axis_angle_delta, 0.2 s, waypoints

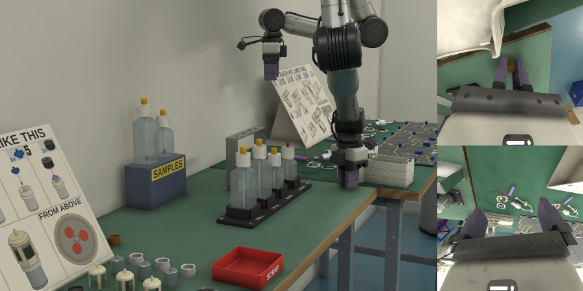R 196 -193 282, 0 0 -100, 0 -100 0, 94. L -35 123 17, 0 0 -100, -64 77 0, 14. Base. Camera 65 1759 479, 15 -96 -21, -99 -15 -2

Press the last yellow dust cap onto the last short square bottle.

left position: 0.8 0.1 2.9; rotation: -0.36 -0.22 -0.91 0.4; gripper: 0.0
base: 0.0 0.0 0.0
